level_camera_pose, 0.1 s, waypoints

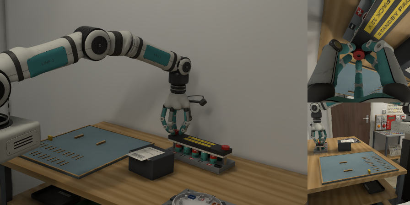R 108 546 1671, 0 100 0, -89 0 -45, 35, tips 0 -26 147, 24 -8 147, 15 21 147, -15 20 147, -24 -8 147. Base. Camera 644, 1 26 97, 100 -4 0
R527636668500600500411500455035t500500500i500500500m500500500r500500500l500500500 B500500500

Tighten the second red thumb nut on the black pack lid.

R527636668500600500410500457031t500503500i497501500m498497500r502497500l503501500 B500501500
